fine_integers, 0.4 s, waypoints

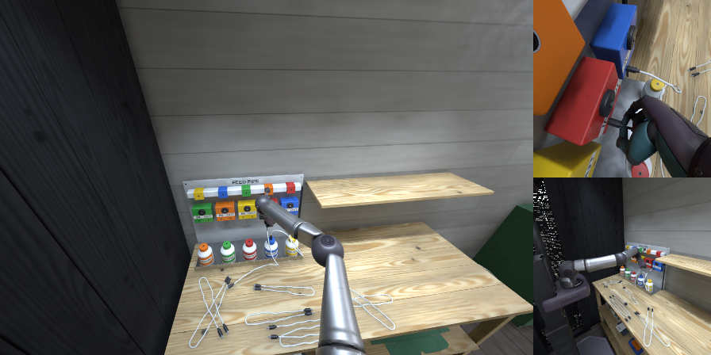R 813 58 233, 51 43 -74, -1 -86 -51, 0, tips 17 43 104, 18 59 107, 7 45 63, -10 42 56, -22 42 51. Base. Camera 28 142 928, 88 -11 -47, -13 -99 0
81346,5802,23270,-25319,1970,-6913,0,1679,4310,10426,1831,5880,10700,673,4486,6251,-1046,4215,5629,-2198,4166,5121,0,0,0

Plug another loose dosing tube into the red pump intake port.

80583,5657,23156,-25301,1903,-7007,0,1983,5605,9542,2232,3869,9615,673,4486,6551,-1045,4230,5819,-2133,4083,5173,97,2,-2
